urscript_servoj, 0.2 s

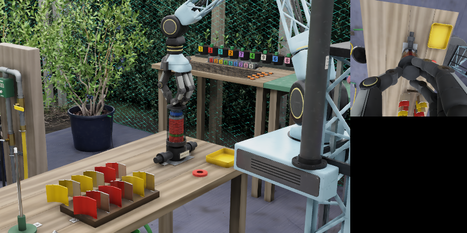R joints 30 28 40 108 -23 52 -170, 670 19 246, -1 0 -100, -98 -20 1, 39, tips 0 -26 175, 30 16 175, 0 36 179, -30 14 175. Torso joints 513. Camera -770 1302 745, 72 -64 -28, -66 -75 0
servoj([0.5167, 0.4963, 0.7019, 1.8830, -0.4032, 0.9150, -2.9657])
rq_move(189)
set_thumb([0.000, -0.026, 0.175])
set_index([0.030, 0.016, 0.175])
set_middle([0.000, 0.036, 0.179])
set_ring([-0.030, 0.014, 0.175])
set_torso([0.513])

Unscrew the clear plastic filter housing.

servoj([0.5387, 0.4967, 0.7284, 1.8915, -0.4172, 0.9122, -2.9497])
rq_move(188)
set_thumb([0.000, -0.027, 0.175])
set_index([0.030, 0.016, 0.176])
set_middle([0.000, 0.037, 0.179])
set_ring([-0.030, 0.015, 0.175])
